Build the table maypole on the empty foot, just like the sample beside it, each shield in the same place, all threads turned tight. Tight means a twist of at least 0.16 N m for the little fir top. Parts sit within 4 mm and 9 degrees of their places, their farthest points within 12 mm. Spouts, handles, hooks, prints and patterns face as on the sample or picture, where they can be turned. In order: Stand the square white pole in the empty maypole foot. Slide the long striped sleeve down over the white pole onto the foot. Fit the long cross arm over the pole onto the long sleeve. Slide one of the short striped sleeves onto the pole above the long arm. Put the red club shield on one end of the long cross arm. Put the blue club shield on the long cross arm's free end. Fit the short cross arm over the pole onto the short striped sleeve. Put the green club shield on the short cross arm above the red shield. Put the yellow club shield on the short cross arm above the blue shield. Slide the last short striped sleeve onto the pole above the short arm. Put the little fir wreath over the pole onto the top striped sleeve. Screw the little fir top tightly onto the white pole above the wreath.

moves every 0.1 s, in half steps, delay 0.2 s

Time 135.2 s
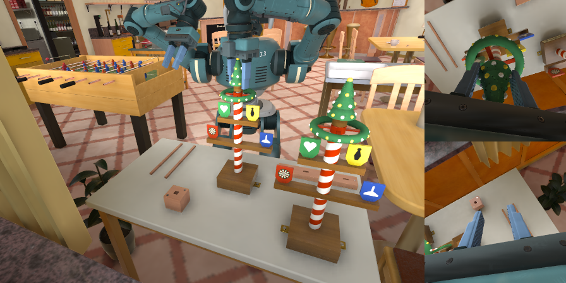C530 R464540442459577451423501564040e425507510 L517551417501600500536500407050e584511446

L500504500500612500500
L500504498500612500500
L500506498500612500500e499514492
L500506500500612500500
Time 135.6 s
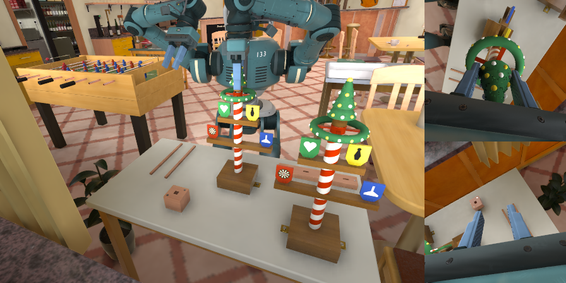C530 R464540442459577451424501564040e425507510 L517551417501600500457500410050e584515443

L500506500500612500500
L500506500500612500500
L498506500502614500500e500502500
L498506500502614500500
